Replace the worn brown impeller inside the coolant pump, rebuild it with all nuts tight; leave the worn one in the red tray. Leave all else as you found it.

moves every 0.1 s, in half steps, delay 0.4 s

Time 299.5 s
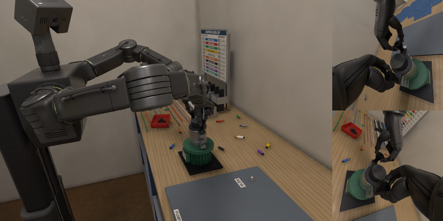C521 R527594451500600498559502581020t512524604i521556605m505556605r492534550l483533545e487529365 L521594478498600502425498566019t512476604i520443605m505444604r492466551l483467546e449533540

R500496500499570496500t499500500i501500500m500500501r501500501l500500501 L495496497496570499500t499500500i500501500m500500499r500500501l500500501
R500496500500500498500t499500500i501501500m500501500 L495498497498500498500t500501500i500499500m500499500
R498498498498436500500t500500499i500502500m500502500r500500501e496506458 L496498499502434500500t500501500i500499500m500498500e469480541
R498498498498388500500t501500499i500503500m500503499 L496498499502388500500t500501500i500498500m500498500
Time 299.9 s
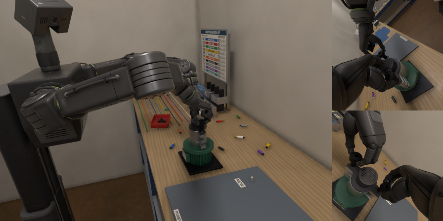C521 R527594451498600500597501525020t512524604i521556605m505556605r491534549l482533544e488526372 L522594478499600502485498599019t513476604i520443605m505445604r492466549l482467544e453544536

R497500496498366500500t501499500i500504500m500504500 L496498499502364500500t501502500i500497500m500497500
R499498496502360500500t501494500i499505500m500506500r500500502l500500501 L496498499498360498500t501507499i500493499m500493500r500500502l500500501e463408528
R502496498504364499500t501494501i499504501m500504501r500500503l500500503 L495496497497366496500t500506500i500494500r500500503l500500503e478402502
R504496499506368499500i499503500r500500503e511588473 L495496497497368496500i500497500m501497501r500500503e495430487
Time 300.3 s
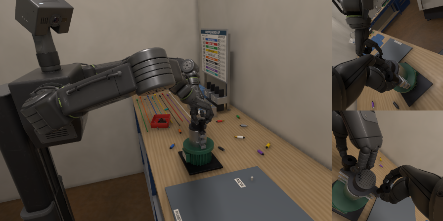C521 R527594452499600499594501535025t511521604i521558605m505559605r492534550l482533545e488525373 L521594478499600502474498597025t512479605i520441606m504442605r492466550l482467545e453545536

R504496499506364499500r500501503l501499502 L495496497497366496500i500501500r500499503l500500503
R500498500504358501500t501506500i499495500m500495500r500500503l500500503 L500496500499360496500t500494500i500504500m501504500r500500503l500500503
R498498498505354503500t501512500i500489500m500490500 L502496502501356494500t500488500i500509500m500509500e546478432
R494498501505370503500t501504499i500499500m500498499e521548594 L500496500503370493500i500512500m500511500
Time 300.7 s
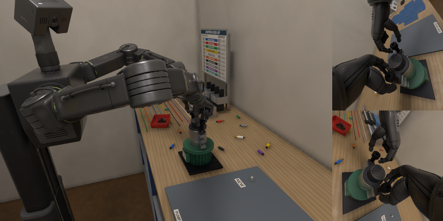C521 R527594451499600498551502586035t512516604i521563605m505564605r492534552l482533547e488529366 L521594478498600502419498559037t513485604i520435605m505436605r492466552l482467547e449534540

R492498502505412503500t501509498i499497499m500496498r500500499l500501499 L498496500503412495500t500495499i500503500m500503500l501500500
Rt501515495i498493498m500493497r500500497l501500498 Lt502487496i499504499m500503498r500500498l500500498
R494496501502484502500t502521493i499489497m500490497l501500498 L498496498t504478492i499507497m499506496l501500498
Rt501520493r500500498l501500498 Lt505477492i499508497m499508496r500500497l501500498
